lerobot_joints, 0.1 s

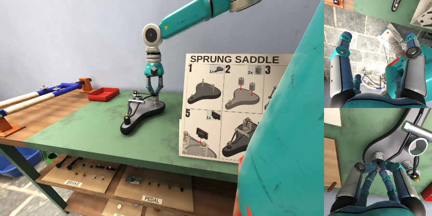R joints 80 74 -95 94 -82 67 -147, 473 -402 104, 0 0 -100, 100 -1 0, 9, tips 0 -11 123, 12 0 123, 0 12 123, -12 0 124. L joints 134 21 -82 43 -51 113 -32, 420 -9 525, 0 0 -100, 0 -100 0, 126, tips 0 73 123, 73 0 123, 0 -73 123, -73 0 123. Torso joints 516. Base. Head -49 29. Camera 136 -68 277, 58 -66 -48, -75 -66 0
{"right_j1.pos": 80.1, "right_j2.pos": 74.4, "right_j3.pos": -94.6, "right_j4.pos": 93.6, "right_j5.pos": -81.7, "right_j6.pos": 66.8, "right_j7.pos": -146.8, "right_grip.pos": 7, "right_thumb_x.pos": 0.0, "right_thumb_y.pos": -10.7, "right_thumb_z.pos": 123.5, "right_index_x.pos": 11.6, "right_index_y.pos": 0.0, "right_index_z.pos": 123.4, "right_middle_x.pos": 0.0, "right_middle_y.pos": 11.9, "right_middle_z.pos": 123.4, "right_ring_x.pos": -12.3, "right_ring_y.pos": 0.0, "right_ring_z.pos": 124.0, "left_j1.pos": 134.0, "left_j2.pos": 20.6, "left_j3.pos": -82.4, "left_j4.pos": 43.0, "left_j5.pos": -51.2, "left_j6.pos": 112.6, "left_j7.pos": -32.4, "left_grip.pos": 100, "left_thumb_x.pos": 0.0, "left_thumb_y.pos": 72.7, "left_thumb_z.pos": 123.1, "left_index_x.pos": 72.8, "left_index_y.pos": 0.0, "left_index_z.pos": 123.1, "left_middle_x.pos": 0.0, "left_middle_y.pos": -72.8, "left_middle_z.pos": 123.1, "left_ring_x.pos": -72.8, "left_ring_y.pos": 0.0, "left_ring_z.pos": 123.1, "t1.pos": 515.6, "forward.pos": 0.0, "left.pos": 0.0, "turn_left.pos": 0.0, "pan.pos": -48.7, "tilt.pos": 28.5}

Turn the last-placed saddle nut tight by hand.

{"right_j1.pos": 80.2, "right_j2.pos": 74.2, "right_j3.pos": -94.8, "right_j4.pos": 93.3, "right_j5.pos": -81.7, "right_j6.pos": 66.7, "right_j7.pos": -123.8, "right_grip.pos": 0, "right_thumb_x.pos": 0.0, "right_thumb_y.pos": -6.1, "right_thumb_z.pos": 121.1, "right_index_x.pos": 4.4, "right_index_y.pos": 0.0, "right_index_z.pos": 119.9, "right_middle_x.pos": 0.0, "right_middle_y.pos": 4.6, "right_middle_z.pos": 119.4, "right_ring_x.pos": -3.2, "right_ring_y.pos": 0.0, "right_ring_z.pos": 119.5, "left_j1.pos": 134.0, "left_j2.pos": 20.5, "left_j3.pos": -82.4, "left_j4.pos": 42.8, "left_j5.pos": -51.2, "left_j6.pos": 112.6, "left_j7.pos": -32.5, "left_grip.pos": 100, "left_thumb_x.pos": 0.0, "left_thumb_y.pos": 72.7, "left_thumb_z.pos": 123.1, "left_index_x.pos": 72.8, "left_index_y.pos": 0.0, "left_index_z.pos": 123.1, "left_middle_x.pos": 0.0, "left_middle_y.pos": -72.8, "left_middle_z.pos": 123.1, "left_ring_x.pos": -72.8, "left_ring_y.pos": 0.0, "left_ring_z.pos": 123.1, "t1.pos": 515.6, "forward.pos": 0.1, "left.pos": 0.0, "turn_left.pos": 0.0, "pan.pos": -48.7, "tilt.pos": 28.5}
